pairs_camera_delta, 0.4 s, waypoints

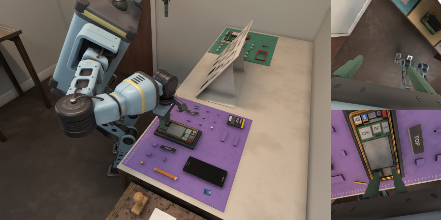R -1 53 900, 0 74 68, -45 60 -66, 30. L 6 -630 1393, 0 74 68, 1 68 -74, 110. Base. Camera 689, 0 -74 -68

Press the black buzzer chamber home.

R: position x=-1 y=+6 z=+5 rotation rx=+0.0 ry=+0.1 rz=+0.0 | L: position x=+0 y=+0 z=+0 | base forward=+0 left=+0 turn_left=+0.0
